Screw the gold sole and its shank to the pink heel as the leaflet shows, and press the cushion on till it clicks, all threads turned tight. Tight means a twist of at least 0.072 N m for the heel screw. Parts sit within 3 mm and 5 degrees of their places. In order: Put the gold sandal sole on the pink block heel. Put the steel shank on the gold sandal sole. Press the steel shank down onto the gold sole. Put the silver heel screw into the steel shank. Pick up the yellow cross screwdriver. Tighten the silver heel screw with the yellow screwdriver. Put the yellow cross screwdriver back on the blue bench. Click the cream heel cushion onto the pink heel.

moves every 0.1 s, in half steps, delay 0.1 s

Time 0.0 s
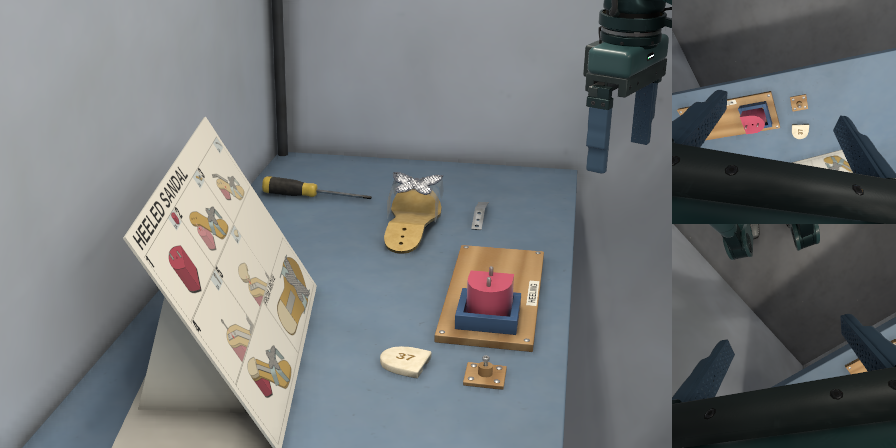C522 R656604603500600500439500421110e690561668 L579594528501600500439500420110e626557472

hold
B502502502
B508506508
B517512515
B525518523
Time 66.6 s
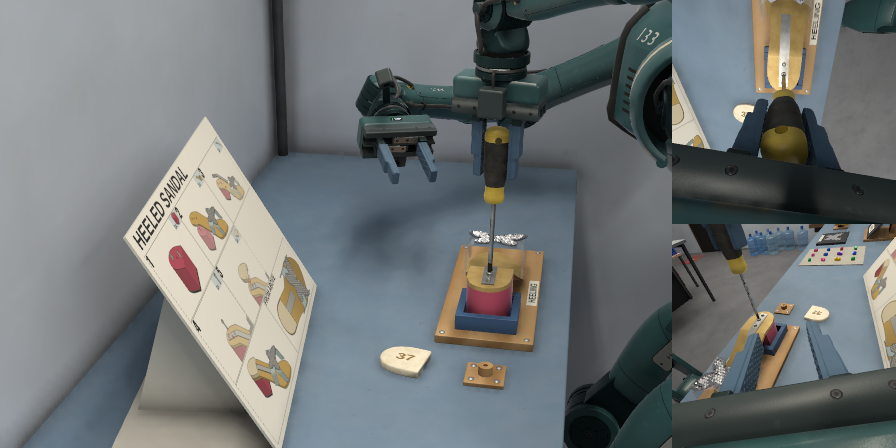C522 R527626600520528406403496478046e578624691 L550613565500600501592500461034e591536505

L500508500498568500500
L500508500498598500500
L500508496500614500500
L500508496500622500500
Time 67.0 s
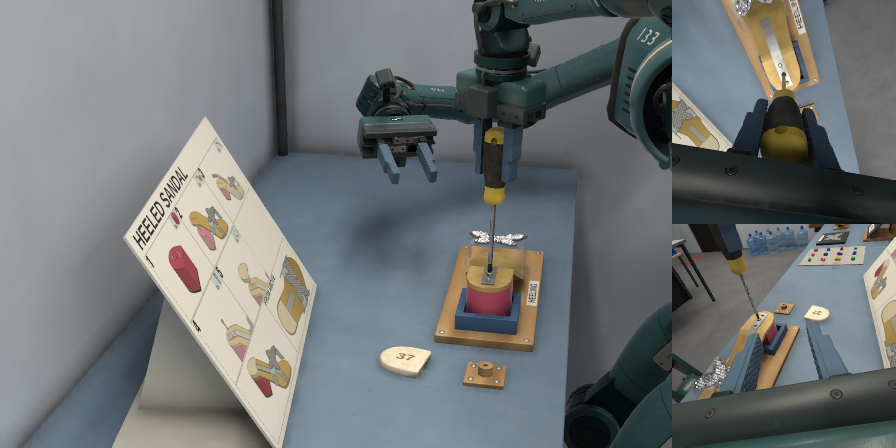C522 R527626600520528406403496478046e578625691 L551613565500600500551500414034e587543501

L500508498498624500500
L498508498498624500500
L500508498498624500500
L498508496500624500500
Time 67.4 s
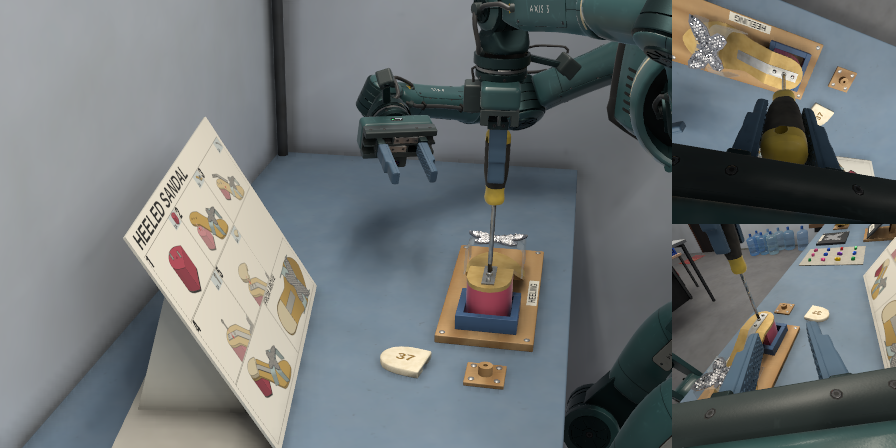C522 R527626600520528406403496478046e578625691 L551613565500600500465500406034e583550498

L498508500498626500500
L498508500498624500500
L498508500498624500500
L498508498500626500500
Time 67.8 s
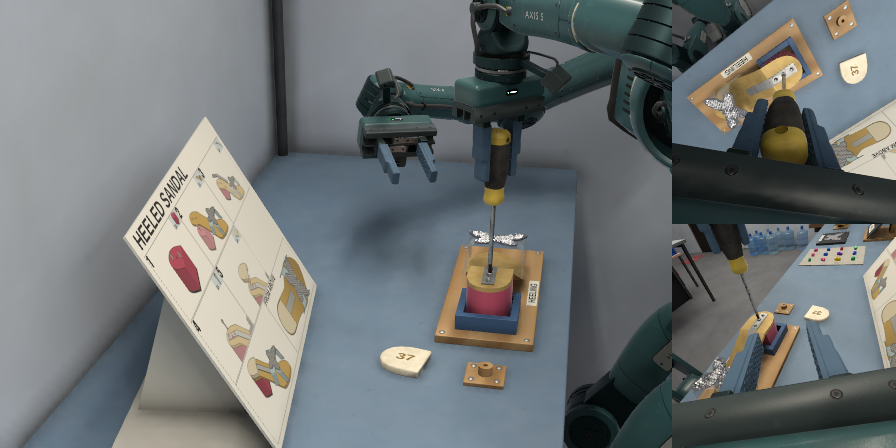C522 R527626600520528406403496478046e578624691 L550613565500600500409500458034e581553497

L498508498500626500500
L498508498500624500500
L498508500500624500500
L498508500500624500500e489522495
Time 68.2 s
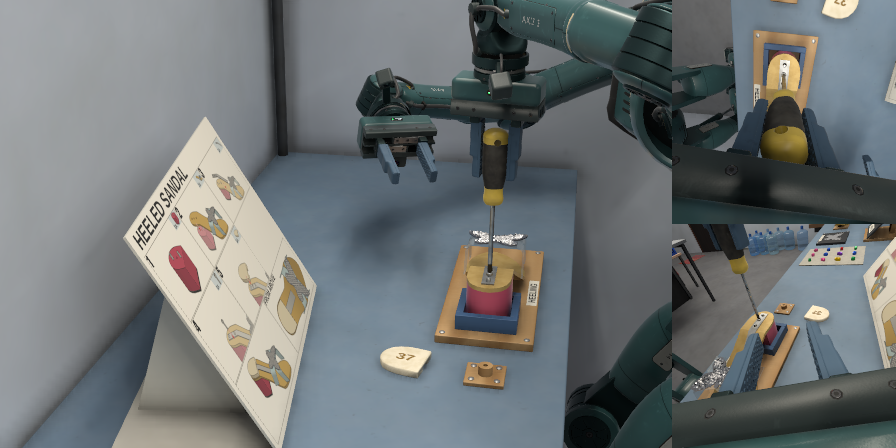C522 R527626600520528406403496478046e578624691 L550613565500600500411500545034e580557496

L498508500500624500500e489522495
L498508500500624500500e490520497
L502508500500626502500
L502508500500624502500
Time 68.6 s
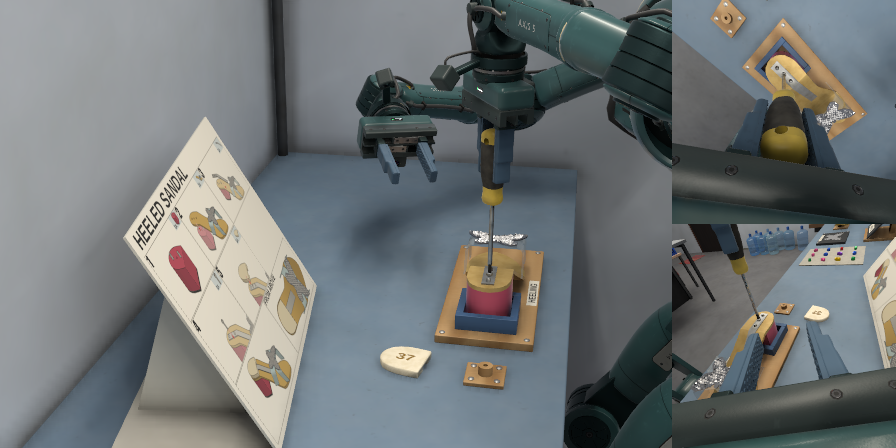C522 R527626600520528406403496478046e578625691 L550614565500600500479500598034e577560496

L500508500500616500500
L500508500500576500500
L500508500500530500500
hold
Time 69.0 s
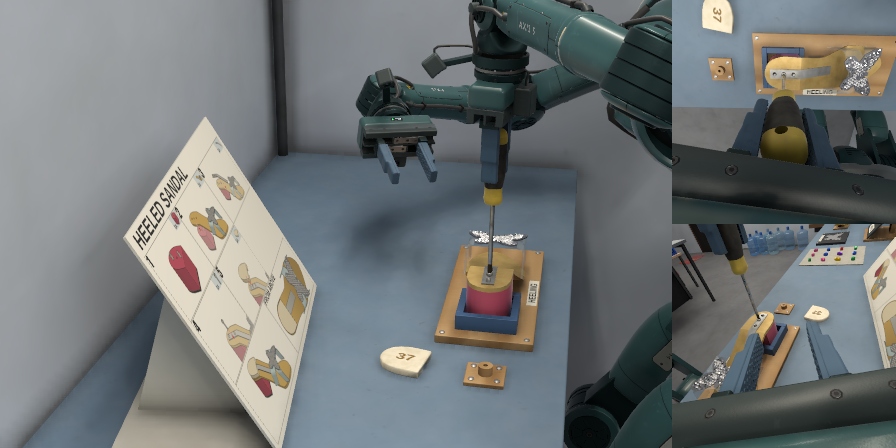C522 R527626600520528406403496478046e578625691 L550614565500600500544500590034e577562495

hold
L500498500500502500500
L500490500500494500500
L500490500500452500500
L498494500500406500500e502494500
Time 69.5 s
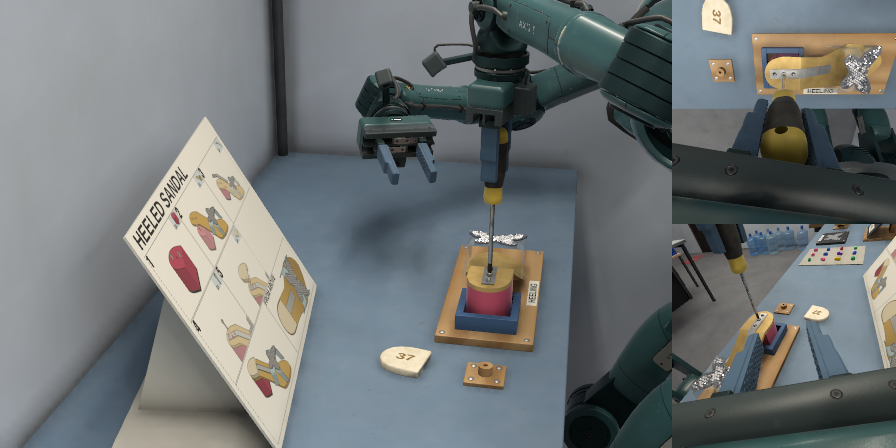C522 R527626600520528406403496478046e578625691 L550613565500600500543500590034e577561495

L498498500500382500500
L500500498500378500500
L500500498500378500500
L500500498502378500500
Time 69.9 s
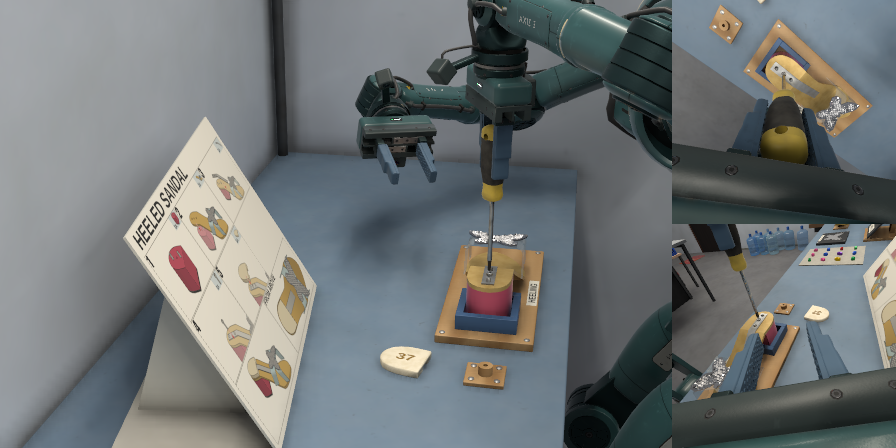C522 R527626600520528406403496478046e578625691 L550612565500600500467500594034e578559496

L500500498502378500500e510490499
L500500500500378500500
L502500500500380500500e506486503
L502498500500378500500
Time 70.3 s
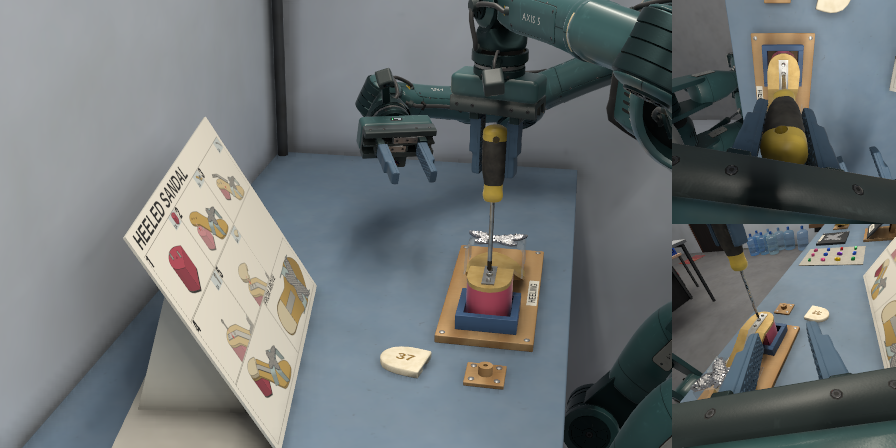C522 R527626600520528406403496478046e578624691 L550612565500600500406500534034e580556496

L502500500500378500500
L500500500500378500500
L500500502500378500500e512480503
L502498500502378502500
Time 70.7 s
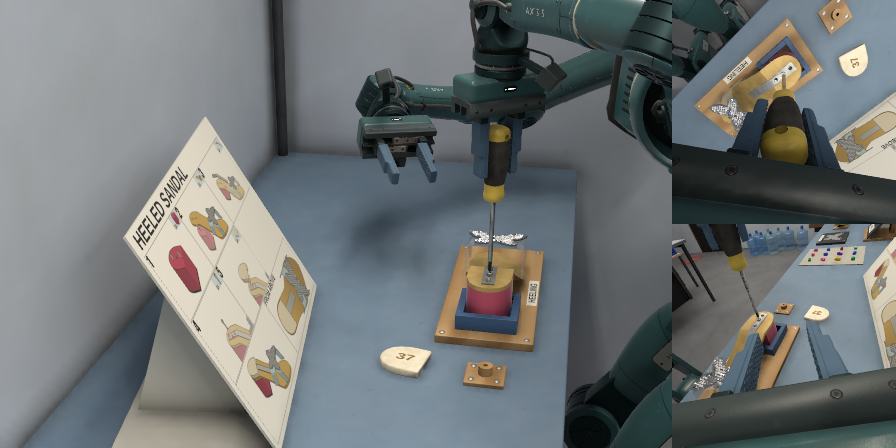C522 R527626600520528406403496478046e578624691 L550612565500600500421500438034e583551498

L502500498502378500500
L502500500502378500500
L500500502500378500500
L500498502500378500500
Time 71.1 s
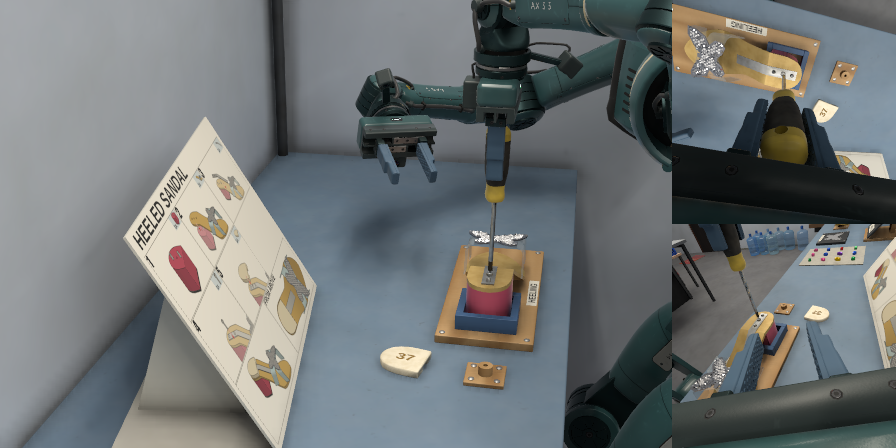C522 R527626600520528406403496478046e578625691 L551612565500600500488500401034e586547499

L500498502500378500500
L500500500502382500500
L498502500502394500500e516472521
L498504502500414500500e503490508
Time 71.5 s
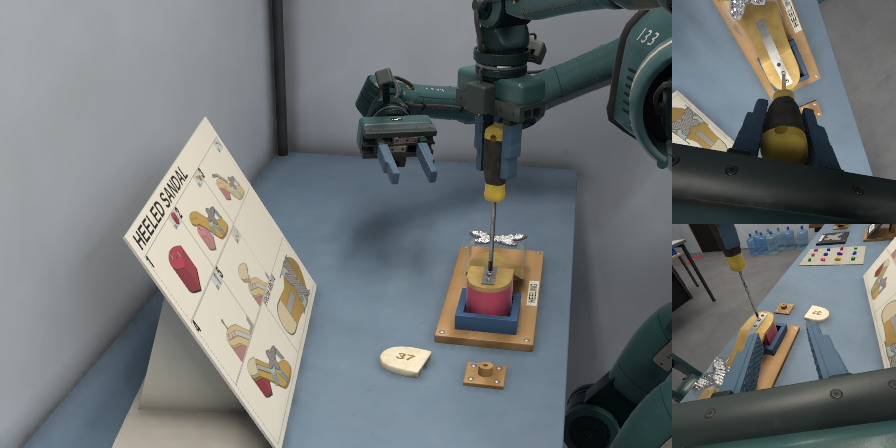C522 R527626600520528406403496478046e578624691 L551612565500600500576500435034e591536505

L500508500500448500500
L500512500500488500500
L500508498500530500500
L500506500498566500500
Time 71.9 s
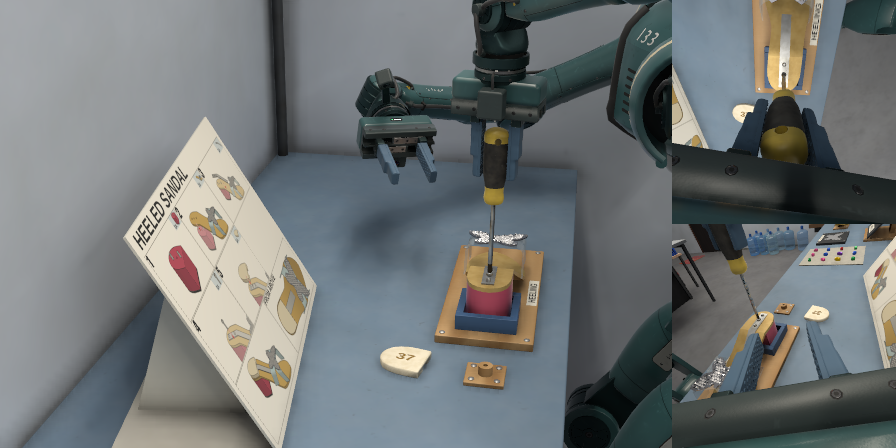C522 R527626600520528406403496478046e578625691 L550613565500600500591500458034e590537505

L500506498500596500500
L500506498500616500500
L500506496500624500500
L500506500498624500500
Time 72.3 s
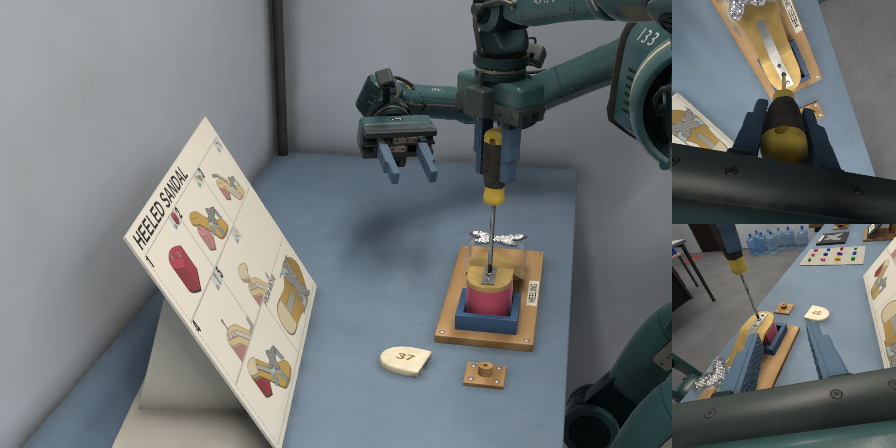C522 R527626600520528406403496478046e578625691 L551614565500600500551500414034e587543501

L500506500498624500500
L498506496500624500500
L498506496500626500500
L498506496500626500500
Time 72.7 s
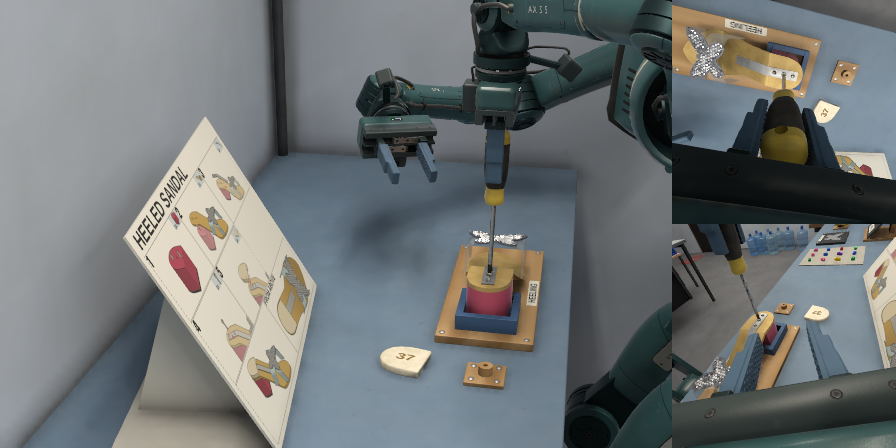C522 R527626600520528406403496478046e578625691 L550614565500600500455500411034e583551497

L500506500498624502500
L500506500498622502500
L498506500498624500500
L498506500498626500500
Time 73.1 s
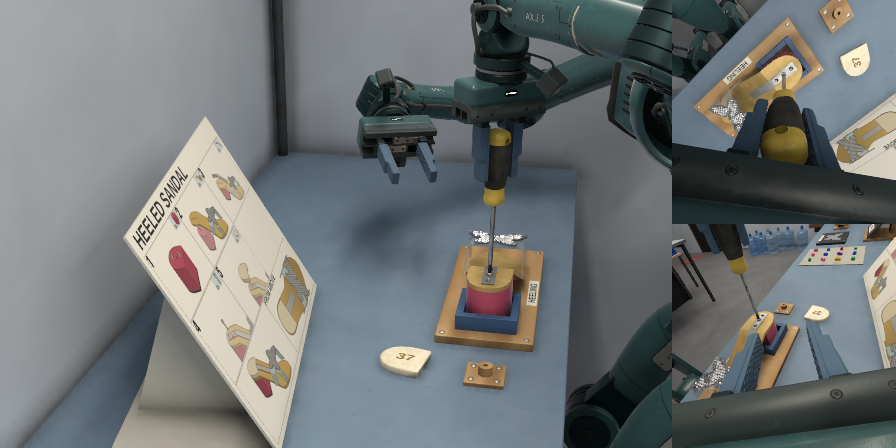C522 R527626600520528406403496478046e578625691 L551614565500600500405500468034e581554496

L498506498500626500500
L498506498500624500500
L498506500500624500500
L498506502498624500500
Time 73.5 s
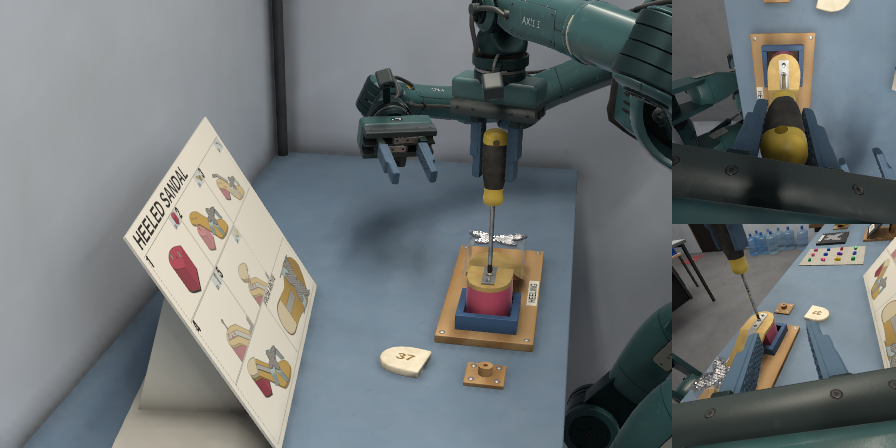C522 R527626600520528406403496478046e578625691 L550614565500600500423500564034e579558496

L498506502498624500500e487520495
L498506500500626500500
L500506500500626500500
L502506500500616502500
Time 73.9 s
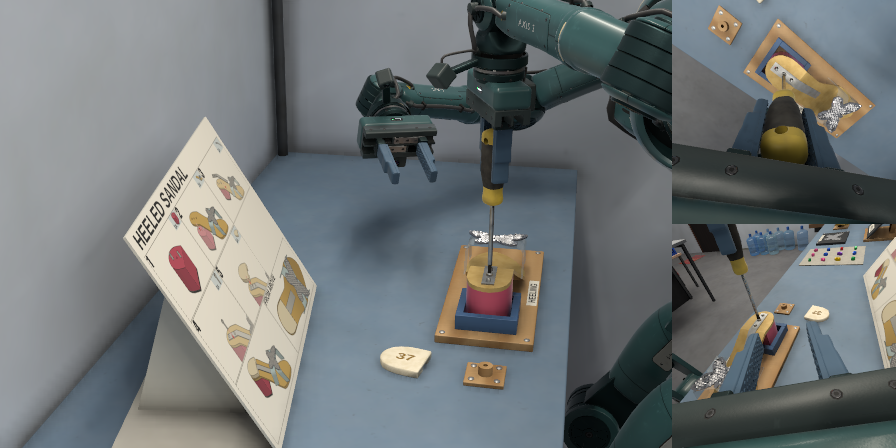C522 R527626600520528406403496478046e578625691 L550614565500600500502500600034e577561496

L502506500500576502500
hold
hold
hold
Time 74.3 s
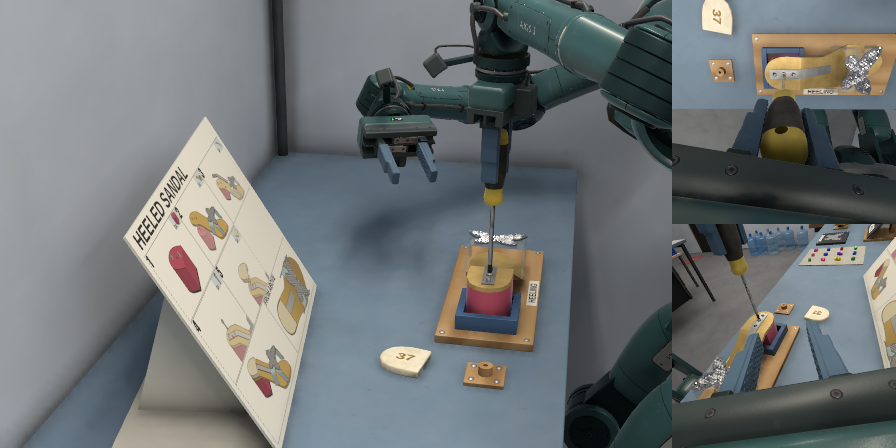C522 R527626600520528406403496478046e578625691 L550614565499600500544500590034e577562495

L500498500500502500500
L500492500500494500500
L500490498502452500500
L500494498502406500500
L498498500500384500500e502490502
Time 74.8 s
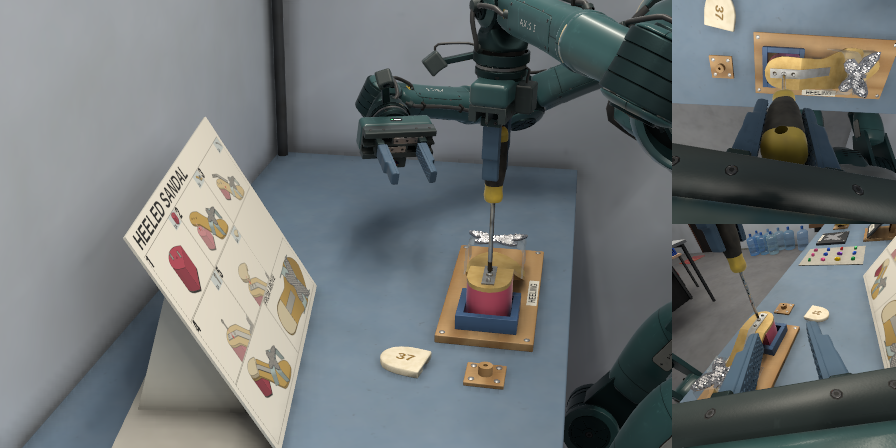C522 R527626600520528406403496478046e578625691 L550612565500600500522500598034e578561495

L498500500500380500500
L500500500500378500500
L500500498502378500500
L500500498502378500500
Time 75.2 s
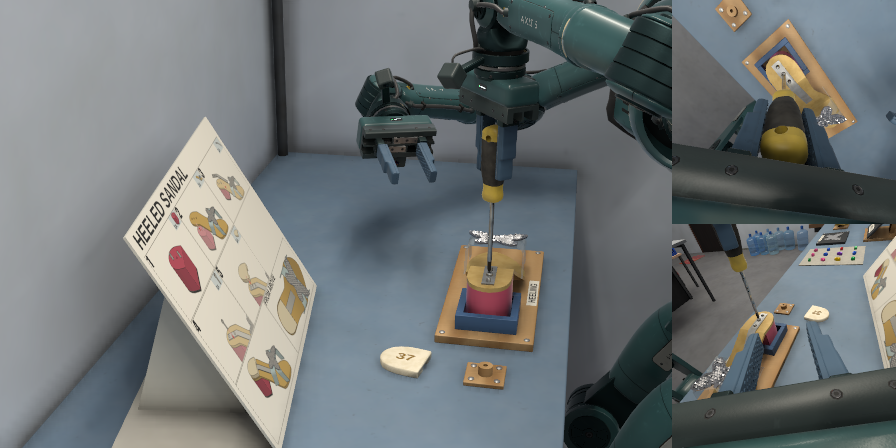C522 R527626600520528406403496478046e578625691 L550612565500600500447500585034e579559496

L500500500500378500500
L502498500500378500500e507484505
L502498500500378500500
L502500498502378500500
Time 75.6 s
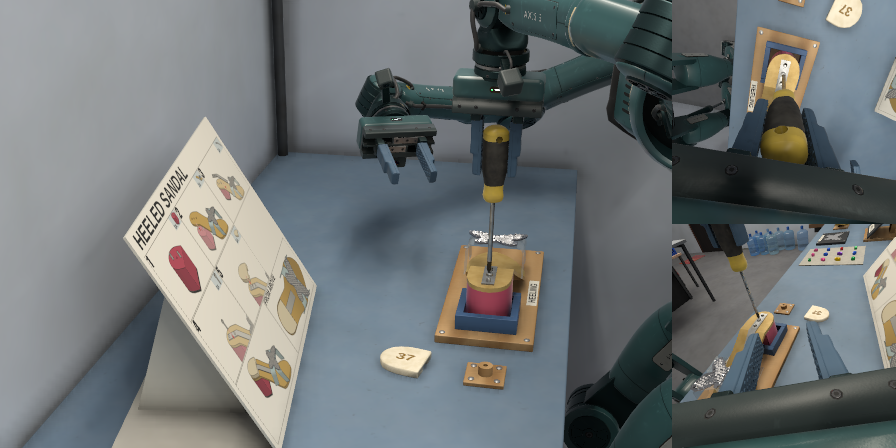C522 R527626600520528406403496478046e578625691 L550612565500600500400500501034e581554497

L500500500502378500500
L502500500502378500500
L500500502500378500500e511476509
L500500502500378500500
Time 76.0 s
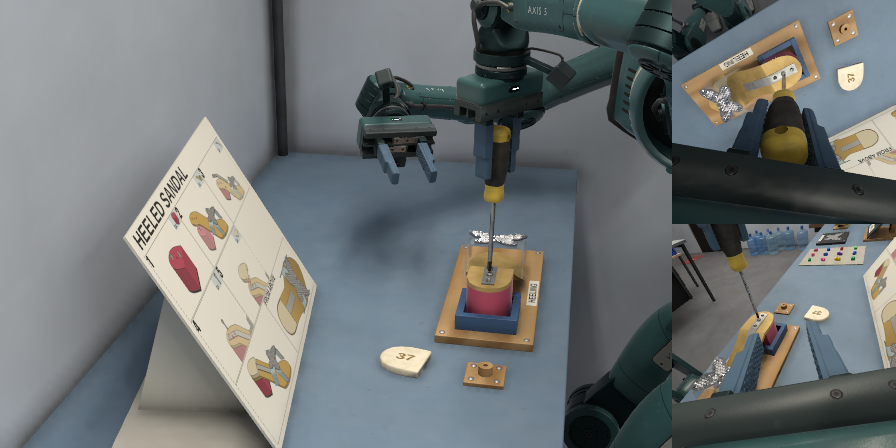C522 R527626600520528406403496478046e578625691 L551612565500600500437500422034e584549498

L500498502500378500500
L500498500502378500500
L500500500502378500500
L502500502500378502500
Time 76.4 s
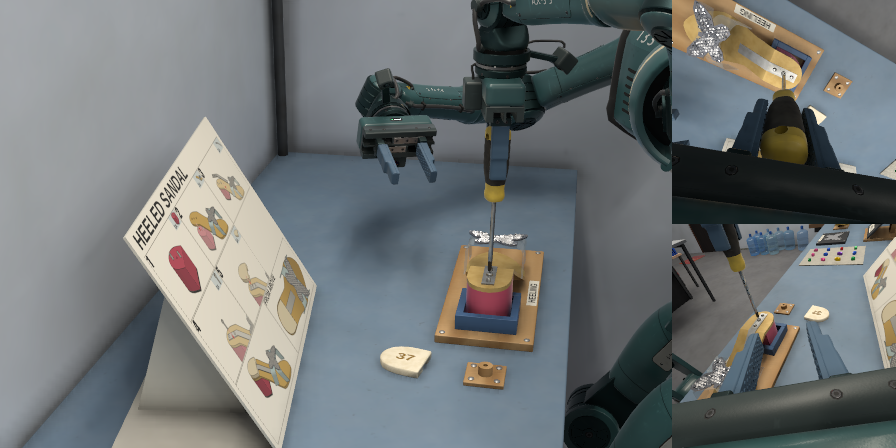C522 R527626600520528406403496478046e578625691 L551612565500600500521500402034e588542502

L500500502500382500500
L500500500502394500500e514478517
L498504498502414500500e503494506
L500510500500450500500
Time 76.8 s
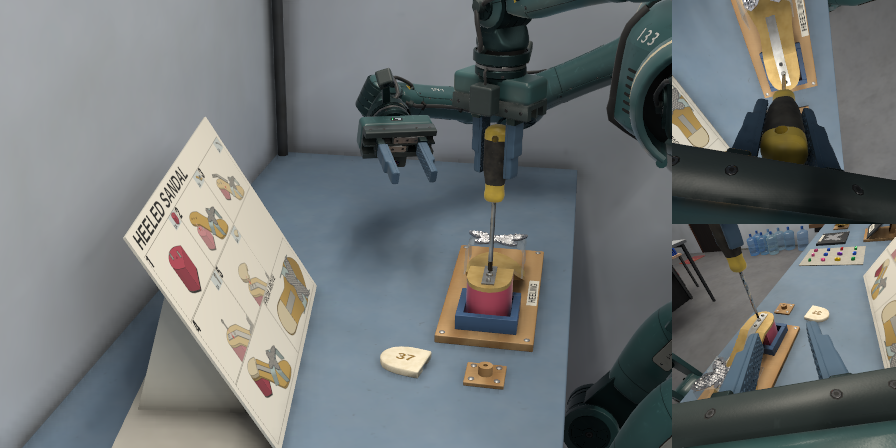C522 R527626600520528406403496478046e578624691 L551613565500600500586500449034e591536506

L500512500500488500500
L500508502498530500500
L500506498500568500500
L500506498500598500500
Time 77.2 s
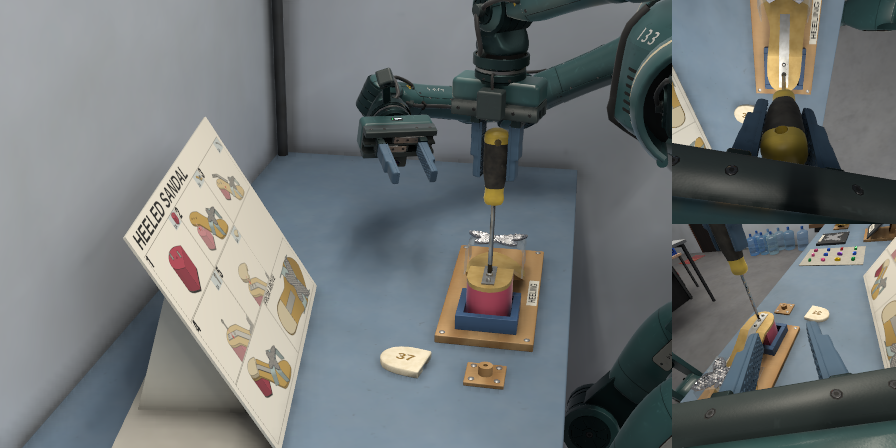C522 R527626600520528406403496478046e578624691 L551614566500600500585500448034e589538505

L500506498500614500500
L500506496500622500500
L500506496500624500500
L500506500498626500500
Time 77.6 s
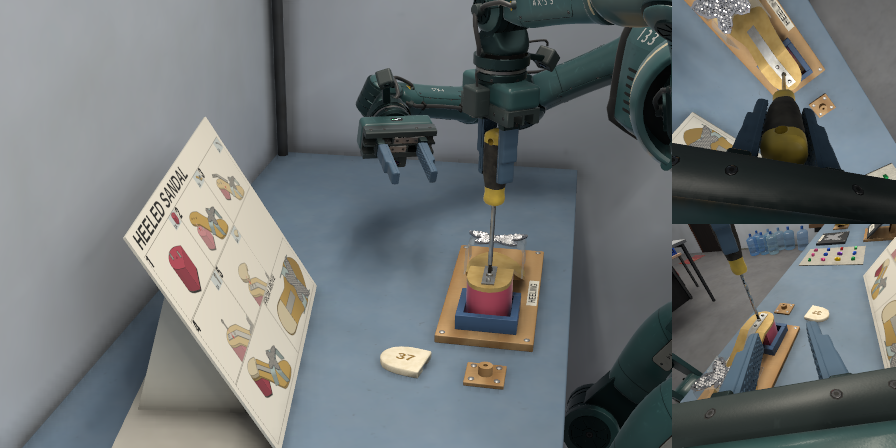C522 R527626600520528406403496478046e578625691 L551614565500600500531500405034e586544500

L498506500498626500500
L498506500498624500500
L498506496500624500500
L498506498500624500500
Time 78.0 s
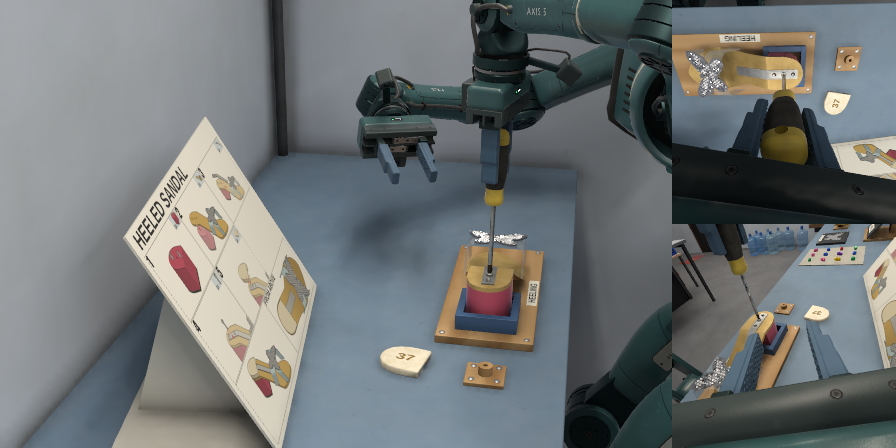C522 R527626600520528406403496478046e578625691 L550614565500600500445500417034e583550498

L498506498500624500500
L498508498500624500500
L498508498500624500500
L500508498500626502500
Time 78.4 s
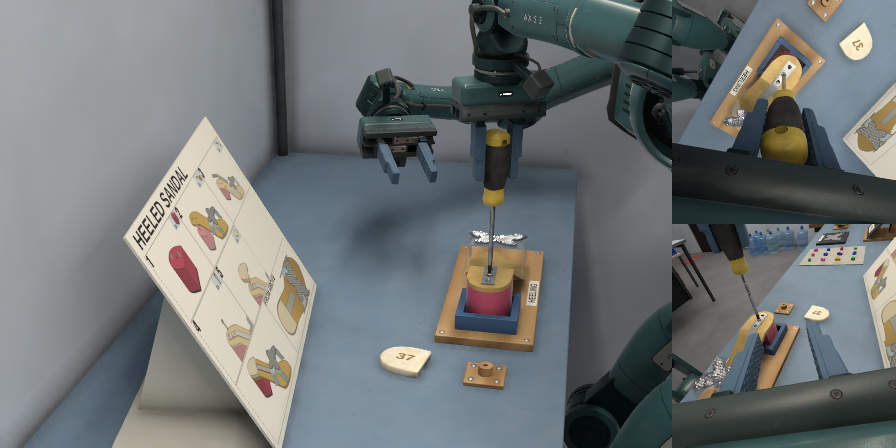C522 R527626600520528406403496478046e578624691 L550614565500600500400500502034e580556496

L500508498500626502500
L498508502498624500500
L498508502498624500500
L498508500500624500500e490522497
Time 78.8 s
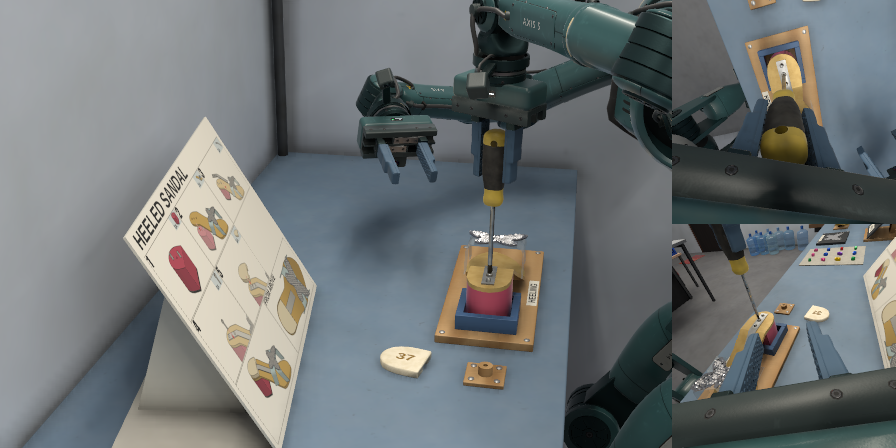C522 R527626600520528406403496478046e578624691 L550614565500600500439500579034e578558496

L500508500500626500500e491524493
L500508500500626500500e492520497
L500508500500616500500
L500508500500574500500
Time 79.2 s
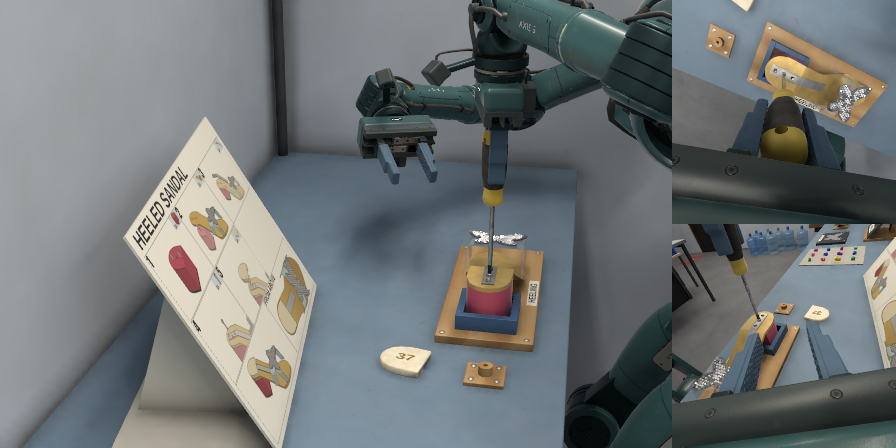C522 R527626600520528406403496478046e578625691 L550614565500600500523500597034e577561495

L500508500500530500500
hold
hold
L500498500
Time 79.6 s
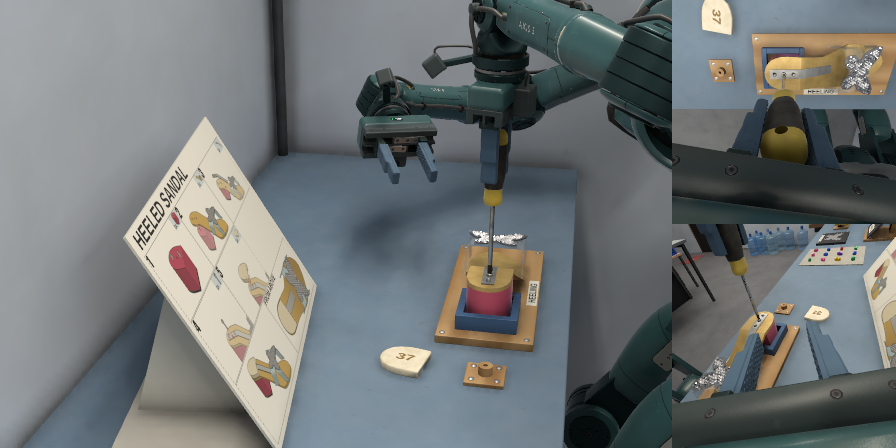C522 R527626600520528406403496478046e578625691 L550614566500600500544501590034e577561496

L500490498502494500500
L500490498502452500500
L498494500500406500500
L498498498500384500500e504488502
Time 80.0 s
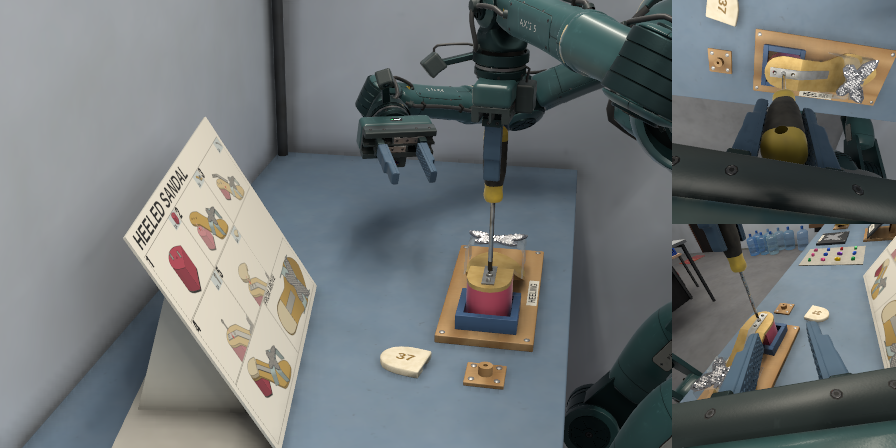C522 R527626600520528406403496478046e578625691 L550613565500600500522500598034e577561495

L500498500500380500500
L500500500500378500500
L500500500500378500500
L500500500500376500500e508490499
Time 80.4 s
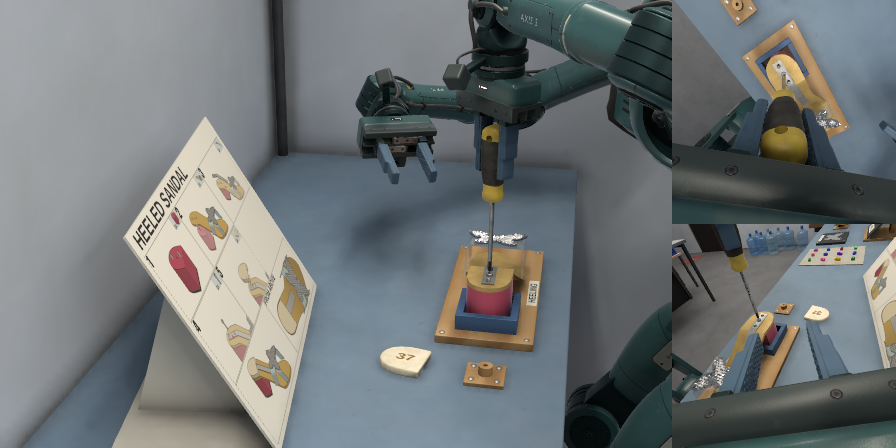C522 R527626600520528406403496478046e578624691 L550612565500600500430500571034e579557496

L500500500500378500500
L500500498500378500500
L502498500500378502500
L504500498502378502500
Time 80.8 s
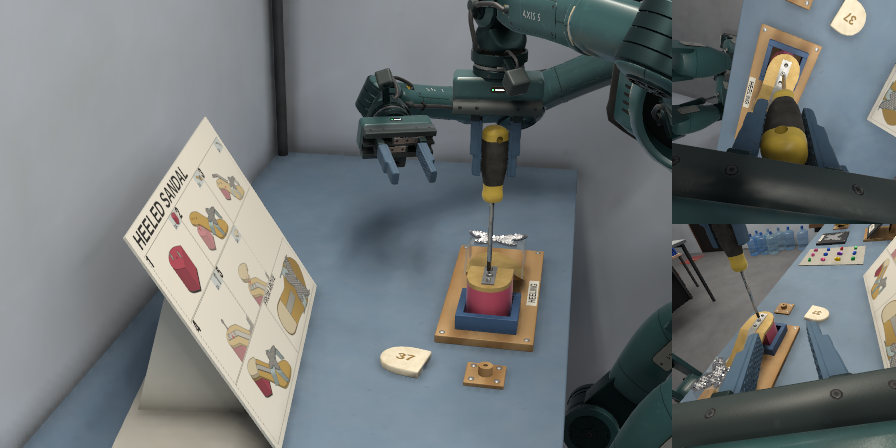C522 R527626600520528406403496478046e578625691 L550612565500600500401500490034e581553497

L502500498502378500500e512486503
L502500500502378500500
L502500502500378500500
L500498502500378500500
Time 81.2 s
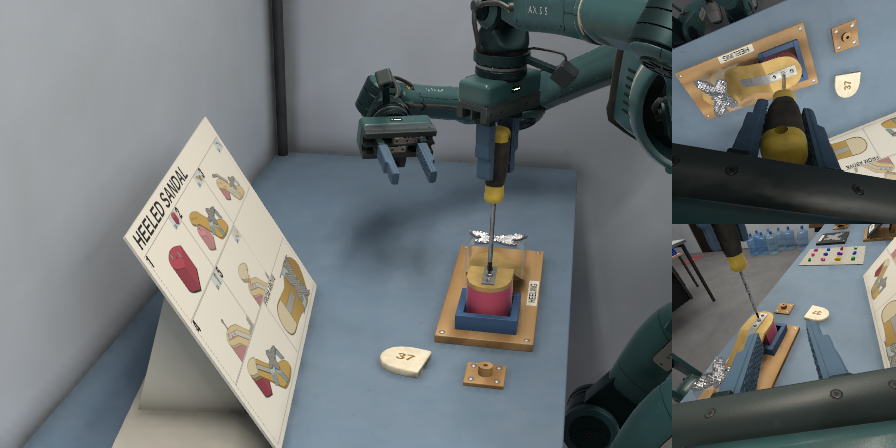C522 R527626600520528406403496478046e578625691 L551613565500600500446500416034e584549498

L500498500502378500500
L500500500502378500500
L502500500502378500500e520464520
L500500502500378500500
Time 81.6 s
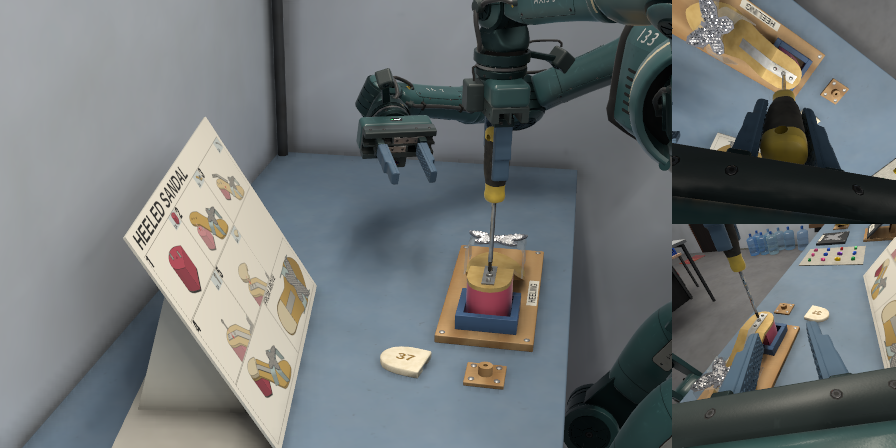C522 R527626600520528406403496478046e578625691 L551613565500600500521500402034e588543501

L498500502500380500500e521462526
L498500502500394500500e509484513
L502502500502416502500
L500510500500450500500
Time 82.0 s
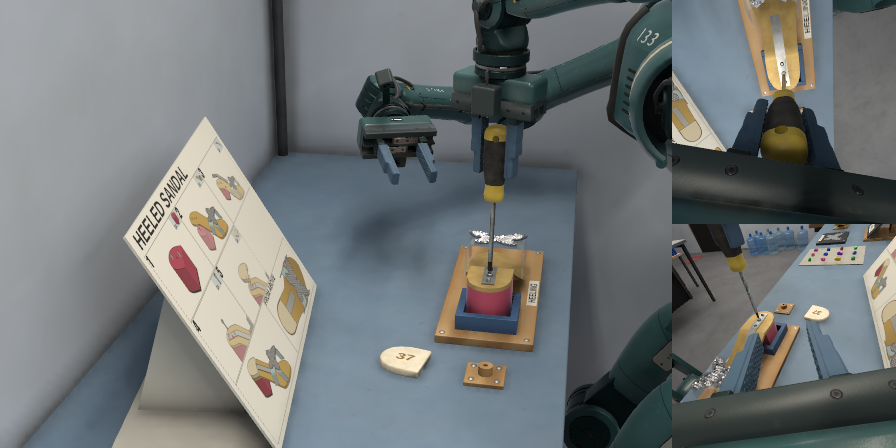C522 R527626600520528406403496478046e578625691 L550613565500600500586500448034e591536506

L500512500500486500500
L500508500500530500500
L500506498500568500500
L500506498500598500500
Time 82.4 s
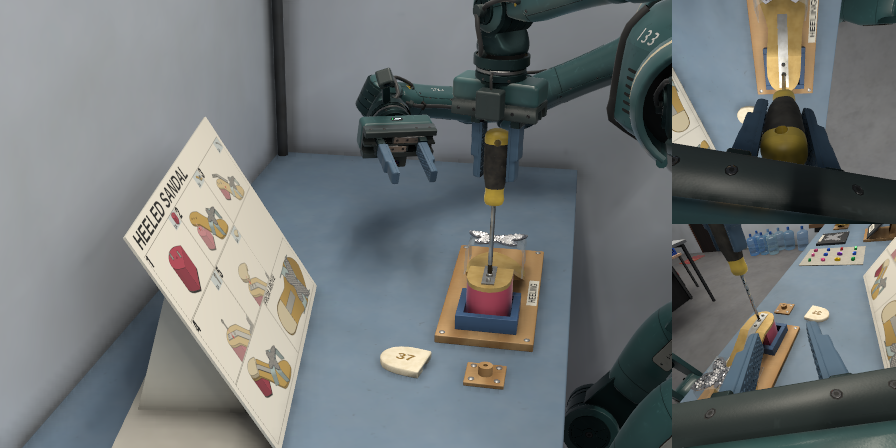C522 R527626600520528406403496478046e578625691 L551614565500600500585500448034e591536506

L500506496500614500500
L500506500498622500500
L500506500498624500500
L500506498498626500500
